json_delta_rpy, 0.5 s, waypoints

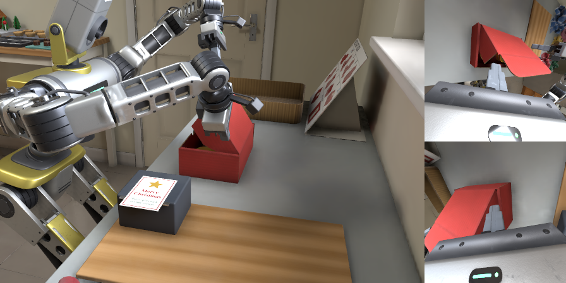R 516 -100 139, 1 56 -83, 11 -83 -55, 0. L 416 162 227, 30 -48 -83, -2 -87 49, 0. Base. Camera 731 -890 480, -27 87 -40, 95 31 2

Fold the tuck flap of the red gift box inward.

{"right": {"position": {"x": 50.1, "y": 42.8, "z": -47.4}, "rotation": {"roll": -1.4, "pitch": 2.0, "yaw": 0.7}}, "left": {"position": {"x": -18.9, "y": -75.6, "z": 56.8}, "rotation": {"roll": 5.7, "pitch": -15.4, "yaw": 9.4}}}
